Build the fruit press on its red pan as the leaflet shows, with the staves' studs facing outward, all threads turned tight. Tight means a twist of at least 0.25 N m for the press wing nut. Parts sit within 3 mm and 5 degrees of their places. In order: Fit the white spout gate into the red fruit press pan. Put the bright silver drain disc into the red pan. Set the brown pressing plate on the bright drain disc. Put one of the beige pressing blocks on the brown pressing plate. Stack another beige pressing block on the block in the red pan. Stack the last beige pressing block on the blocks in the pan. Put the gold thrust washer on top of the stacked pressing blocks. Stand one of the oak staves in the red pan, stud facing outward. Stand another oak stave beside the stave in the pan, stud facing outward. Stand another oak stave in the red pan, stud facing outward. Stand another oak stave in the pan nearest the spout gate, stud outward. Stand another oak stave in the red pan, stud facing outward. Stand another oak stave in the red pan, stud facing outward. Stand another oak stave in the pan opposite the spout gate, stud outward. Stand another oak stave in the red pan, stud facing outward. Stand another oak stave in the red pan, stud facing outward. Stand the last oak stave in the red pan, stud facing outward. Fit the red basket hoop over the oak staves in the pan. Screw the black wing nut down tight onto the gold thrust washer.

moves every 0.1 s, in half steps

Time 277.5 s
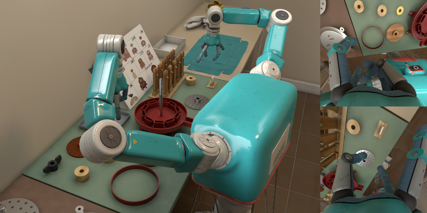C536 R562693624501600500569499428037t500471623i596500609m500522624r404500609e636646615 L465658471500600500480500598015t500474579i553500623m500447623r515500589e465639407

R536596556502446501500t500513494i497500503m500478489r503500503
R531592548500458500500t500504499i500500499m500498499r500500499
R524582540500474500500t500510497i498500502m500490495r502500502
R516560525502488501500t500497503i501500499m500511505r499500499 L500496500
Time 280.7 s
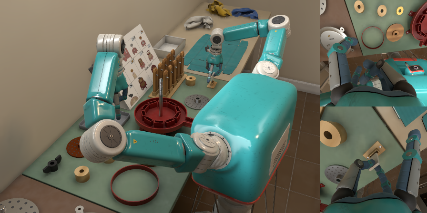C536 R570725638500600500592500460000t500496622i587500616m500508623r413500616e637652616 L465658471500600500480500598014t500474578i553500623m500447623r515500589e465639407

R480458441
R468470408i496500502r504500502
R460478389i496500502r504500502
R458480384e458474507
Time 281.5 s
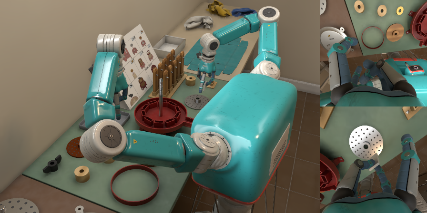C536 R555715597501600501592500460000t500496622i578500621m500508623r422500621e620642618 L465658471500600500480500598014t500474578i553500623m500447623r515500589e465639407

R458484380e397454485
R458484380e388448471
R461484379497502501500e387454461
R461486379e386460450
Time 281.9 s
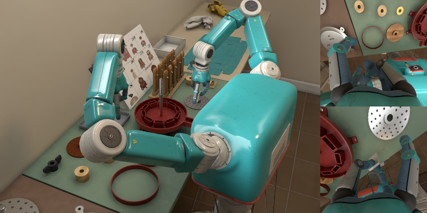C536 R546712571501600501592500460000t500495622i575500622m500508623r425500622e595631612 L465658471500600500480500598014t500474577i553500623m500447623r515500589e465639407

R460486381497500501500e388464437
R461488383e395470429
R467494398e412480432
R477502421e433490443
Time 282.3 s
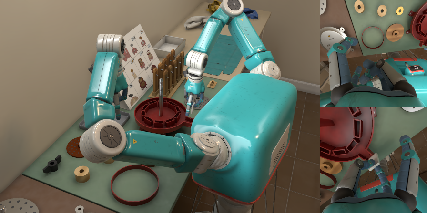C536 R536710544501600501591500459000t500495622i575500622m500508623r425500622e572624598 L465658471500600500480500598014t500474579i553500623m500447623r515500589e465639407

R487514457e458500468
R494522485e476508489
R501516498e491508500
Re499502502
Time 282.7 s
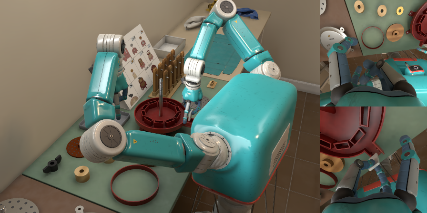C536 R534714538501600500591500459000t500495622i575500622m500508623r425500622e566625593 L465658471500600500480500598014t500474578i553500623m500447623r515500589e465639407

hold
hold
R502502501501500498500
R501504503502500496500
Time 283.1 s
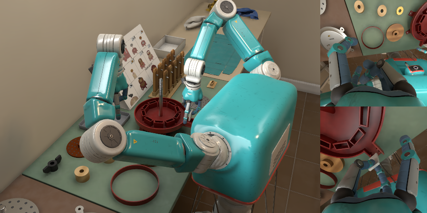C536 R534714538500600500591500459000t500495622i575500622m500508623r425500622e565625593 L465658471500600500480500598014t500474579i553500623m500447623r515500589e465639407

R503506504503500495500
R503508506503500495500t500528474m500459450
R503510504502500496500
R502510501
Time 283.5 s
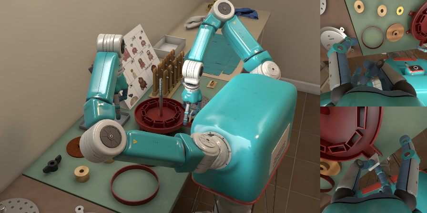C536 R534716539504600502591497459000t500495622i575500622m500507623r425500622e564627593 L465658471500600500480500598014t500474578i553500623m500447623r515500589e465639407

R501510498
R501512498
R500510500
R500504500
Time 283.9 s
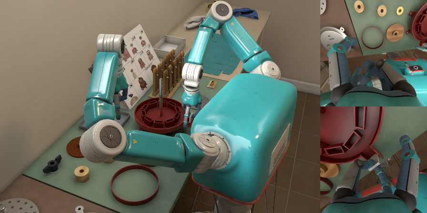C536 R534720539505600502591497459000t500495622i575500622m500507623r425500622e562628593 L465658471500600500480500598014t500474577i553500623m500447623r515500589e465639407

hold
hold
R500502500t500523482m500464465
R500506500t500508495m500485491
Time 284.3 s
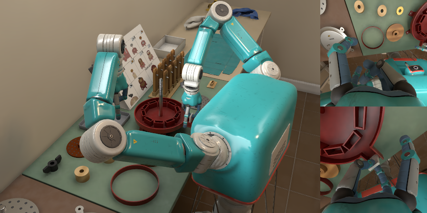C536 R534720539505600502591497459000t500495622i575500622m500507623r425500622e562628593 L465658471500600500480500598014t500474578i553500623m500447623r515500589e465639407

R501508498t500499500m500501500
R501506498t500498500m500502500
Rt500498499m500503499e498496495
R503498499t500497499m500503499
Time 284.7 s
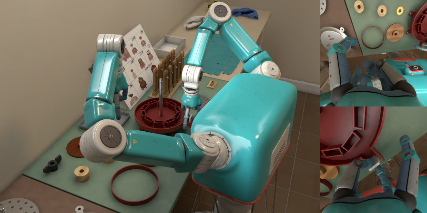C536 R534722539504600502591497459005t500492622i575500622m500510623r425500622e561629592 L465658471500600500480500598014t500474577i553500623m500447623r515500589e465639407

R503484499t500487500i510500495m500512500r490500495
R502468501t500482501i512500494m500516500r488500494
R502450501i514500491r486500491
R501438498i511500492r489500492
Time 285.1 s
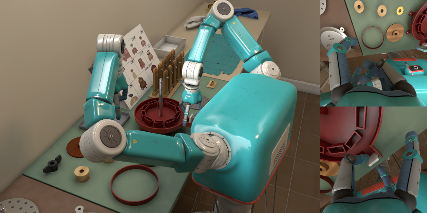C536 R534716539504600502591497459034t500476623i586500616m500523623r414500616e564626593 L465658471500600500480500598014t500474578i553500623m500447623r515500589e465639407

R501448498i510500493m500504501r490500493e523478499
R500466500i506500496r494500496
R502482501i504500497r496500497
hold
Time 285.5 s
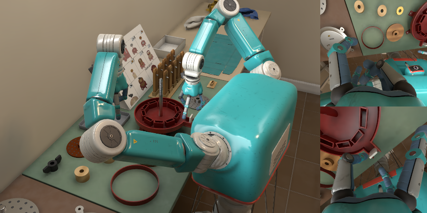C536 R534708539504600502591497459040t500473623i596500609m500527623r404500609e568623593 L465658471500600500480500598014t500474578i553500623m500447623r515500589e465639407

R501498498
hold
hold
hold
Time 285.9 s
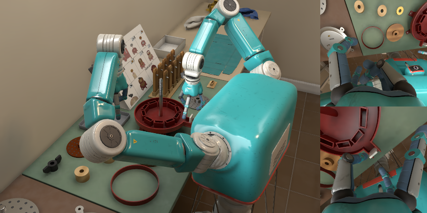C536 R534708539505600502591497459040t500473623i596500609m500527623r404500609e568623593 L465658471500600500480500598014t500474578i553500623m500447623r515500589e465639407

hold
R500500500
hold
hold
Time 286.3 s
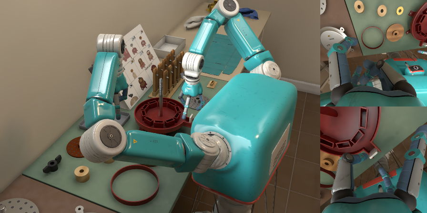C536 R534708539505600502591497459040t500473623i596500609m500527623r404500609e568623593 L465658471500600500480500598014t500474578i553500623m500447623r515500589e465639407

hold
hold
hold
Rt500515501i494500505m500515500r506500505
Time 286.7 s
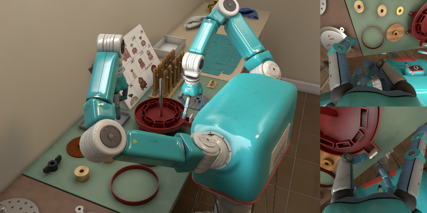C536 R534708539505600502591497459040t500473623i596500609m500527623r404500609e568623593 L465658471500600500480500598014t500474578i553500623m500447623r515500589e465639407

Rt500522496i485500511r515500511
Rt500529485i488500509m500515499r512500509
Rt500531474i488500508m500508499r520500512
Rt500525475r521500510
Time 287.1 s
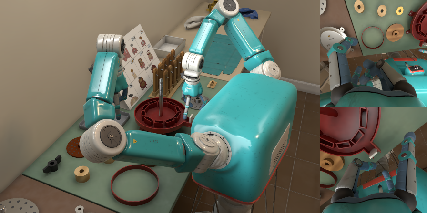C536 R534708539505600502591497459024t500505610i582500620m500543623r420500620e568623593 L465658471500600500480500598014t500474578i553500623m500447623r515500589e465639407

Rt500519478i495500503m500502500r522500509
Rt500510487r523500507
Rt500505492r523500505
Rt500501495r523500503
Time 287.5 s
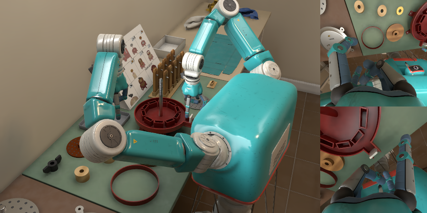C536 R534708539505600502591497459007t500524588i577500622m500544623r447500631e568623593 L465658471500600500480500598014t500474577i553500623m500447623r515500589e465639407

Rr523500501
Rr523500499
Rr523500497
R502496501r523500495
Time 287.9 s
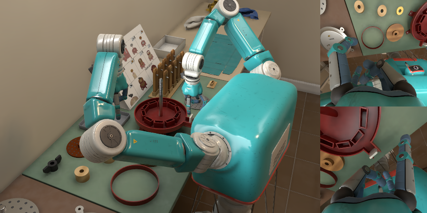C536 R534708539505600502591497459008t500524585i577500622m500544623r471500632e568623593 L465658471500600500480500598014t500474578i553500623m500447623r515500589e465639407

R508486511r522500493
R518480526501502498500r521500491
R535488558502508492500r519500490 L503498499
R548504588501516485500r515500491e567518557
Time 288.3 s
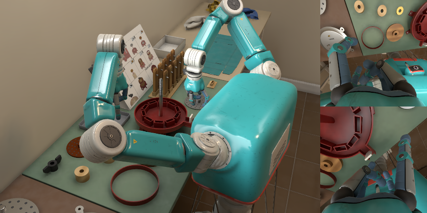C536 R538706546507600503590495457007t500524585i577500622m500544623r500500622e574624599 L465658471500600500480500598014t500474577i553500623m500447623r515500589e465639407

R549516606501520482500r510500492e574526561
R542522611503520481500r507500493e569534558
R524524615504520480500r505500494e552538546
R504526618504522480500r504500494e533540536
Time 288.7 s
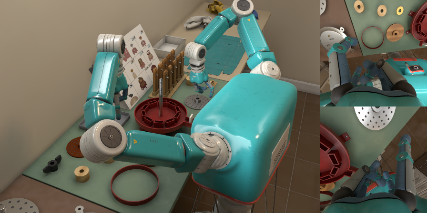C536 R547710566519598501582484445007t500524585i577500622m500544623r510500614e589631611 L465658471500600500480500598014t500474578i553500623m500447623r515500589e465639407

R484532617506522481500r504500494e507536524
R474538611506520481500r503500494e482534516
R475554589505518482500r503500494e465536510
R480566562505514487500r503500493
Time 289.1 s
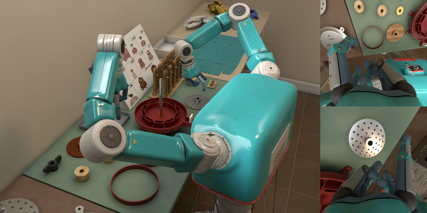C536 R543720593536593499568473431007t500524584i577500622m500544623r514500606e588639615 L465658471500600500480500598014t500474578i553500623m500447623r515500589e465639407

R489558533r503500493
R497538510503502499500r503500493
R500516500r503500493
R501502498r503500492
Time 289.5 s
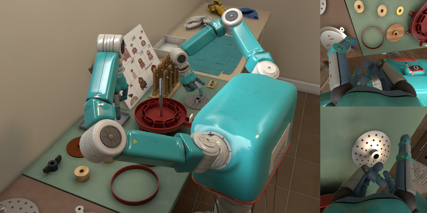C536 R542729598538592499565473429007t500524584i577500622m500544623r516500600e583644616 L465658471500600500480500598014t500474577i553500623m500447623r515500589e465639407

Rr502500492
Rr502500492
Rr503500491
Rr503500491
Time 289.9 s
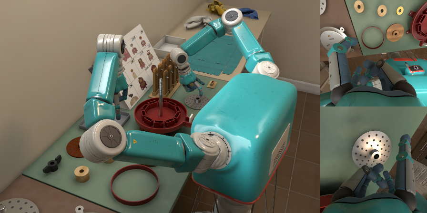C536 R542729598538592499565473429007t500525582i577500622m500544623r515500596e583644616 L465658471500600500480500598014t500474578i553500623m500447623r515500589e465639407

Rr503500491
R501496498r503500491
Rr503500490
hold
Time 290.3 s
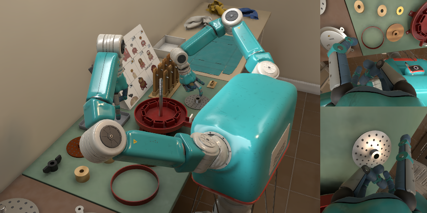C536 R542729598538592499565473429006t500525581i577500622m500544623r515500592e583644616 L465658471500600500480500598014t500474577i553500623m500447623r515500589e465639407

Rr503500490
Rr503500490
R501502498
R501510498
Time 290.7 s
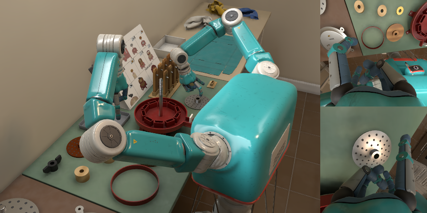C536 R542729598538592499565473429006t500525580i577500622m500544623r515500592e583644616 L465658471500600500480500598014t500474578i553500623m500447623r515500589e465639407

R503524499r503500490
R503542499
R501546498r502500490e479522500 Lr503500490
R500532500e485512499
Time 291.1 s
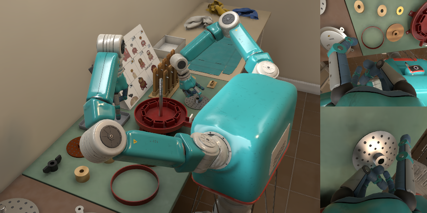C536 R542738597538592499565473429006t500525579i577500622m500544623r515500591e580648617 L465658471500600500480500598014t500474577i553500623m500447623r515500589e465639407

R501514498
R503504499
hold
hold
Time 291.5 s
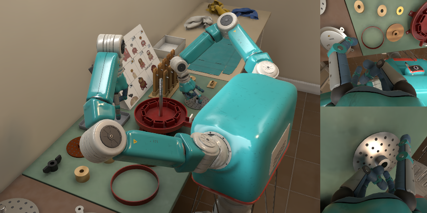C536 R542740598538592500565473429006t500525580i577500622m500544623r515500591e579649617 L465658471500600500480500598014t500474578i553500623m500447623r515500589e465639407

R501496498r503500490
Ri507500495m500486500
Ri498500501m500488502
Ri478500508m500488501
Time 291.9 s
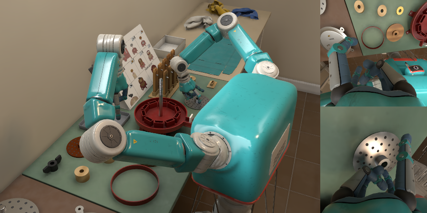C536 R542740597538592500565473429000t500525579i578500622m500539623r515500591e579649617 L465658471500600500480500598014t500474578i553500623m500447623r515500589e465639407

Rm500487500
Ri477500507m500486499
Ri488500503m500488499
Ri494500501m500486498
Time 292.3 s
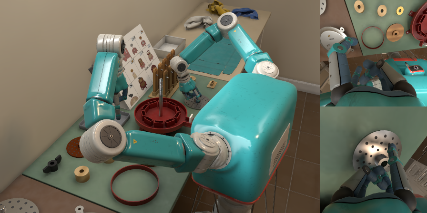C536 R542740597538592500565473429000t500525580i551500631m500524624r515500590e579649617 L465658471500600500480500598014t500474577i553500623m500447623r515500589e465639407

Ri495500500m500485497
Ri495500500m500485495
Ri494500500m500488495
Ri492500500m500496497
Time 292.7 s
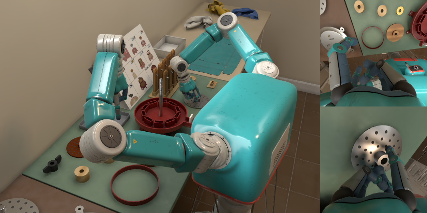C536 R542740597538592500565473429000t500525579i544500632m500510621r515500591e579649617 L465658471500600500480500598014t500474578i553500623m500447623r515500589e465639407

Ri492500499m500505500
Ri493500499m500510502r503500490
Ri505500498m500513504
Ri491500498m500517505
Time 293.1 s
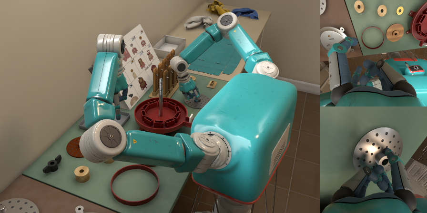C536 R542740598538592500565473429000t500525579i538500631m500516622r515500592e579649617 L465658471500600500480500598014t500474577i553500623m500447623r515500589e465639407

Ri488500498m500516505
Ri486500497m500502501
Ri484500496m500493499
Ri484500495m500490498
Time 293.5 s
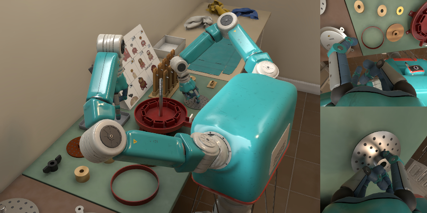C536 R542740598538592500565473429000t500526579i529500628m500527626r515500592e579649617 L465658471500600500480500598014t500474578i553500623m500447623r515500589e465639407

Ri483500495m500484495
Ri482500494m500480493r503500490
Ri481500494
Rm500482493
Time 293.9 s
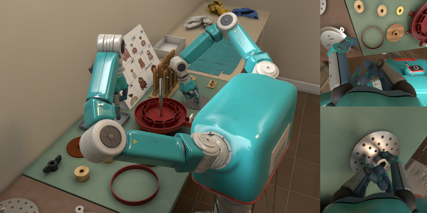C536 R542740597538592500565473429000t500525578i528500628m500525625r515500592e579649617 L465658471500600500480500598014t500474578i553500623m500447623r515500589e465639407

Ri481500493
hold
hold
R500476500
R502450501
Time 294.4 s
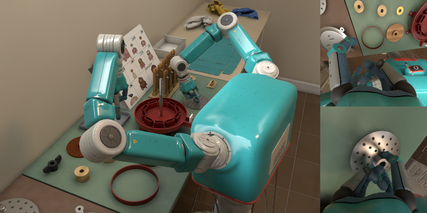C536 R542740598538592500565473429000t500526579i528500628m500525625r515500592e580649617 L465658471500600500480500598014t500474578i553500623m500447623r515500589e465639407

R503414499500504500500
R499386497501508498500e533448489
R491372491501512498500e524444481
R480374478500516500500e512450477
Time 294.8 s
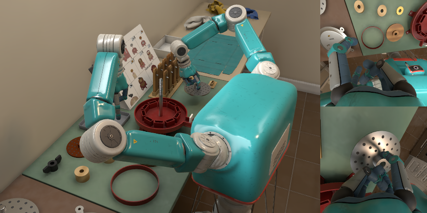C536 R541720597538592498562473426000t500526579i528500628m500525625r515500592e586639614 L465658471500600500480500598014t500474578i553500623m500447623r515500589e465639407

R464384462500516500500e489456469
R449394447501516498500e465460460
R437404436501516498500e448464454
R432412432500516500500e442468448
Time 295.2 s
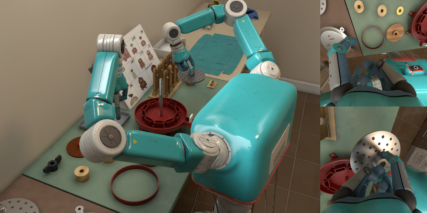C536 R530693586538592493551473418000t500526579i528500628m500525625r515500592e580629606 L465658471500600500480500598014t500474577i553500623m500447623r515500589e465639407

R428420427500516500500e436476442
R425426425500516500500e432482436
R423430424500516500500e429488430
R424434422500516500500e430494423
